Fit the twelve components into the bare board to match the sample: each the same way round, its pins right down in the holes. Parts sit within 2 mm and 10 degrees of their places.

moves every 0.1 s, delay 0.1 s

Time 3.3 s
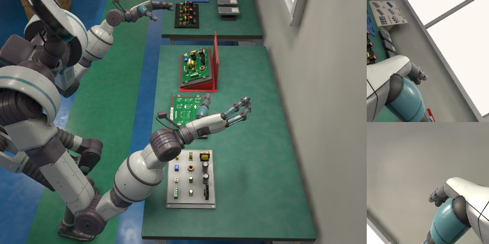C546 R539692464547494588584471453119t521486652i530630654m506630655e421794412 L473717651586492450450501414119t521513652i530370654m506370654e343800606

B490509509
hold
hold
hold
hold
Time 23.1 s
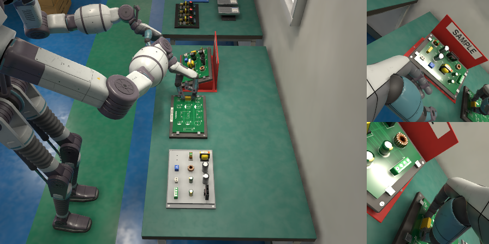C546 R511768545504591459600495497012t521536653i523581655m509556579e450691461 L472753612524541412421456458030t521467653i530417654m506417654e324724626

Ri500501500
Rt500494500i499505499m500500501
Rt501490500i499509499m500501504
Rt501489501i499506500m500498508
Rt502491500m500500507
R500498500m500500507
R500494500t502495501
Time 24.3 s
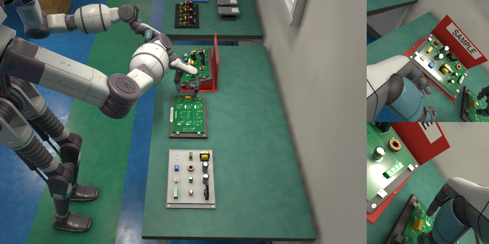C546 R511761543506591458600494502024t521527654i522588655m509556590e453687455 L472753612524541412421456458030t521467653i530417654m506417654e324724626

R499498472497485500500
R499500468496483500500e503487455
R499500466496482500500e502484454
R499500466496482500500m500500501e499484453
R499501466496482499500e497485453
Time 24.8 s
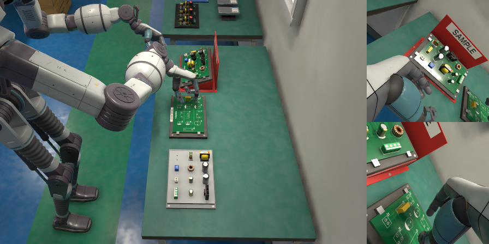C546 R512759528519587455595495530023t521528654i522588655m509555592e454680433 L472753612524541412421456458030t521467653i530417654m506417654e324724626

R499501466497482499500e495484454
R499501465497482499500e493482454
R500499465497482498500e491481454
R498501465497482498500e489482455
R498502464497482498500e487482456
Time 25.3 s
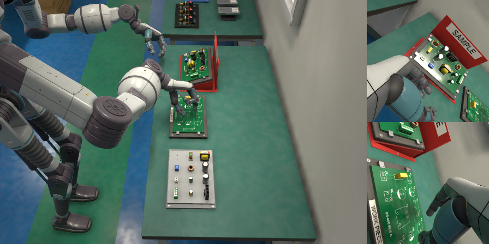C546 R512759510537583459580495560022t521528653i522588655m509555593e450671409 L472753612524541412421456458030t521467653i530417654m506417654e324724626

R499501464497482498500e485480457
R500501464497482498500e482480458
R499501464498482498500e480481459
R499501464498482497500e479482460
R500501464498482497500e478483462
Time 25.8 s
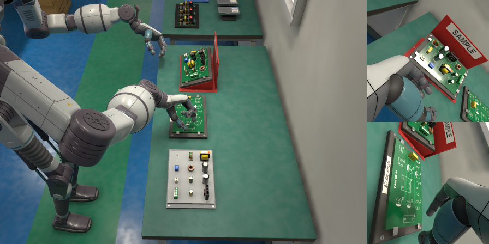C546 R512759492553579469556496583022t521528653i522588655m509555593e441661387 L472753612524541412421456458030t521467653i530417654m506417654e324724626

R500501463498481497500e476484464
R501500463499481496500e474484466
R500501463499482496500
R501502463499482496500
R501502464500482497500
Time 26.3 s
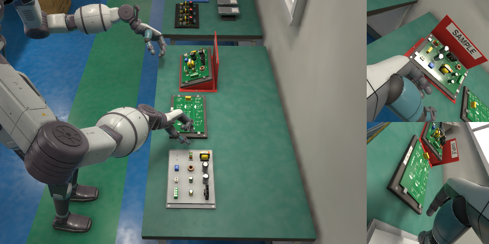C546 R512759474566574486525496597022t521528653i522588655m509555593e427655370 L472753612524541412421456458030t521467653i530417654m506417654e324724626

R501502468500484497500
R501503474500488497500
R501508482500491498500
R501513489500495499500
R501516496
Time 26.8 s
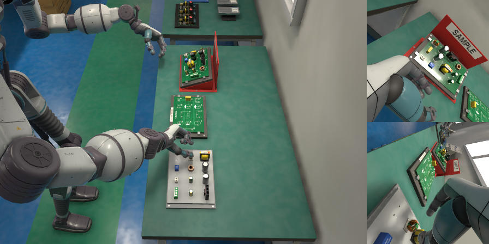C546 R512761461571570502502496600022t521528653i522588655m509555593e416659362 L471753612524541412421456458030t521467653i530417654m506417654e324724626

R500516500
R500513500
R500509500
R500506500
hold
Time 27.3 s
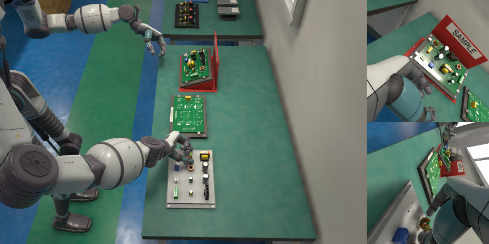C546 R512768461571570502501496600022t521528653i522588655m509555593e414665363 L472753612524541412421456458030t521467653i530417654m506417654e324724626

hold
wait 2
Rt500504500i501495500
Rt500506500i501494500
Ri501494500
Rt500505500i500494500
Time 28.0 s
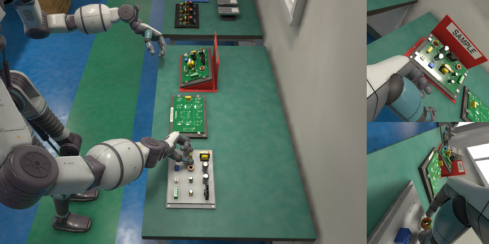C546 R512768460571570502501496600016t521532654i523583655m509555593e414665363 L472753612524541412421456458030t521467653i530417654m506417654e324724626

Rt500505500i500494500
Rt500505500i501494500
Rt500501499i500497499
Rt500505498i501494498m500500498
Rt501508497i501491497m500499496
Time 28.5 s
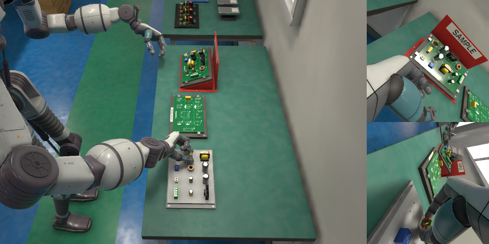C546 R512768460571570502501496600011t521535654i523579655m509555593e414665363 L472753612524541412421456458030t521467653i530417654m506417654e324724626

Rt501509498i501492498
R500498500m500500496
R500493500m500500496
R500487502m500500496
R500483504
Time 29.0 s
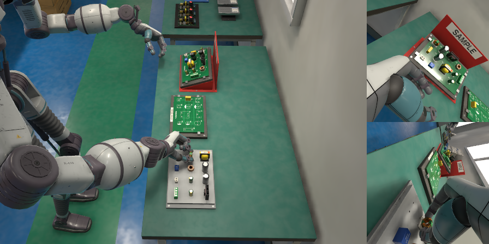C546 R512767460571570502501496600010t522536653i523578655m509554587e415662363 L472753612524541412421456458030t521467653i530417654m506417654e324724626

R501483512m500500496
R503488523
R504493536
R506498545m500500496e534495526
R506499552
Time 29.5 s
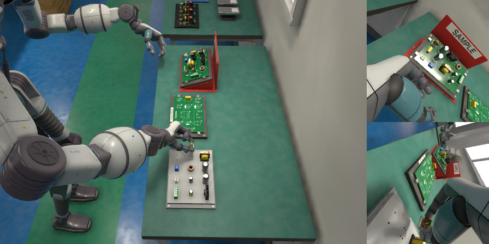C546 R514760472571570502501496600010t522536653i523578655m509554583e426657369 L472753612524541412421456458030t521467653i530417654m506417654e324724626

R506500555
R505500555m500502498
R506499554
R506499554
R505500555e530502543
